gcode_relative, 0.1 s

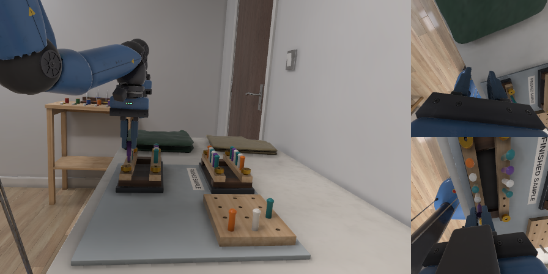R 385 142 895, 0 0 -100, 96 -28 0, 14. L 464 431 938, 0 0 -100, 68 -73 0, 38. Base. Camera 232 -641 1067, 43 89 -18, 90 -42 7

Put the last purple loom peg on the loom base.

T1 G91 G1 X0.1 Y0.1 Z-4.2 A0.0 B0.0 C0.0 S0.0
